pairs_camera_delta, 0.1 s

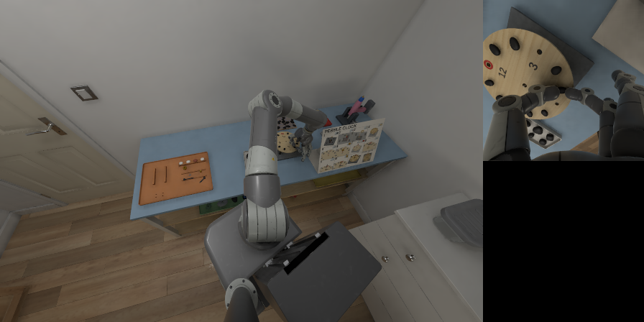R 365 -92 1092, -11 46 88, 65 70 -29, 8, tips 0 -19 159, 30 95 176, 0 13 161, -30 95 176. Base. Head -34 57. Camera 940, 0 -55 -83

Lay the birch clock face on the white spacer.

position x=+0 y=+5 z=+9 rotation rx=+0.2 ry=-0.1 rz=+0.0 grip=-8 thumb thumb_x=+0 thumb_y=+18 thumb_z=-12 index index_x=+0 index_y=+0 index_z=+0 middle middle_x=+0 middle_y=-23 middle_z=-14 ring ring_x=+0 ring_y=+0 ring_z=+0 | head pan=+0.1 tilt=+0.0
